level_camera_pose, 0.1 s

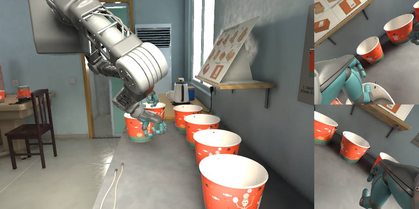R -12 338 877, 12 99 9, 99 -13 9, 12, tips 17 28 106, 17 66 108, 7 44 74, -10 40 66. L -53 261 1107, 1 100 0, -100 1 1, 12, tips 17 -28 106, 17 -66 107, 7 -43 74, -10 -40 66. Base. Camera 453, -1 21 98, 100 2 0
R497584469512599509599487509012t500500500i500500500m500500500r500500500 L487565527501600500400501501012t500500500i500500500m500500500r500500500 B500500500

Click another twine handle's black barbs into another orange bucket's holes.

R481589466507600506599493508012m500500499 L486565527500600500400500502012r500499499
